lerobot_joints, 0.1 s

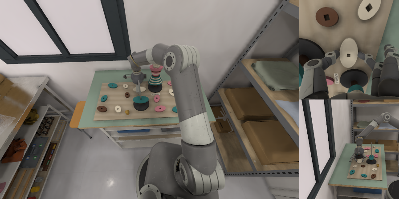R joints -21 51 23 80 -39 63 20, 590 376 32, 0 0 -100, 98 21 0, 53, tips 0 -41 176, 30 108 170, 0 36 177, -30 110 169. Torso joints 751. Base. Camera 9 170 768, 55 11 -83, 19 -98 0
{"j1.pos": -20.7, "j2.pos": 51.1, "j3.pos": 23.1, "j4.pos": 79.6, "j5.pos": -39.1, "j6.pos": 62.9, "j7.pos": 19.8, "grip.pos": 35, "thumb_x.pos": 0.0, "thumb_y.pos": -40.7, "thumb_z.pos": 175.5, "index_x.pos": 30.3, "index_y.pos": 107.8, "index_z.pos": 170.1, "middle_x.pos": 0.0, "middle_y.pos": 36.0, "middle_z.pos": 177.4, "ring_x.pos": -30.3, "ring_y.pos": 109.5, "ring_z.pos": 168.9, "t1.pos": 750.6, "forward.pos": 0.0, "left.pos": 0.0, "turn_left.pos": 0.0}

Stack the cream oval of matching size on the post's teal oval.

{"j1.pos": -20.6, "j2.pos": 49.6, "j3.pos": 23.0, "j4.pos": 80.7, "j5.pos": -38.8, "j6.pos": 62.8, "j7.pos": 20.5, "grip.pos": 25, "thumb_x.pos": 0.0, "thumb_y.pos": -32.0, "thumb_z.pos": 174.5, "index_x.pos": 30.3, "index_y.pos": 101.9, "index_z.pos": 173.6, "middle_x.pos": 0.0, "middle_y.pos": 26.7, "middle_z.pos": 175.6, "ring_x.pos": -30.3, "ring_y.pos": 103.9, "ring_z.pos": 172.2, "t1.pos": 750.5, "forward.pos": 0.0, "left.pos": 0.0, "turn_left.pos": 0.0}
